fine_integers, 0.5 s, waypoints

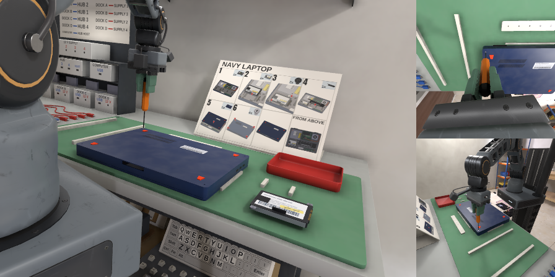R 531 327 160, 0 1 -100, 36 -93 -1, 18. Base. Camera -5 -317 257, 77 57 -27, 62 -78 12
53120,32673,15993,-30827,-5743,-11,1773,0,0,0

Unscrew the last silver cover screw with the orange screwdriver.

53133,32609,16415,-31038,4529,-34,837,-1,0,2
